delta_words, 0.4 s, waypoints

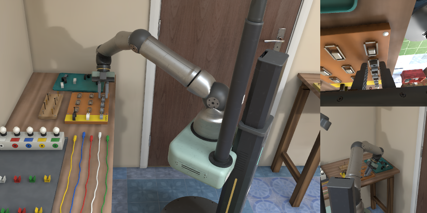R -217 828 1373, 6 81 -58, 100 0 10, 23. Base. Camera 866, 4 53 85, 100 -8 0

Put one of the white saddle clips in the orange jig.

R away 2 tipaway 1 open 5 B500500500
